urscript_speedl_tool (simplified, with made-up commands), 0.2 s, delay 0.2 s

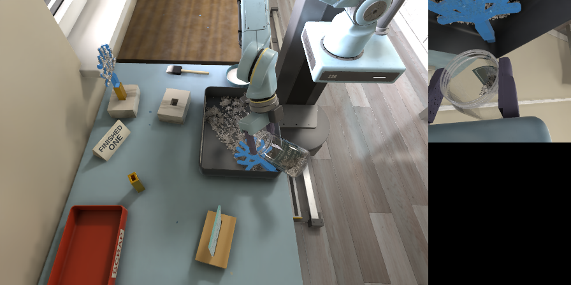R 155 523 328, 28 85 -45, 75 10 66, 61. Base. Camera 614, 1 86 51, 100 -1 0

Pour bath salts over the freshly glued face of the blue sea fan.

speedl(in_tool([0.006, 0.000, 0.000, 0.00, -0.12, 0.01]), a=5)
rq_move(72)
set_base([0.000, 0.000, 0.00])
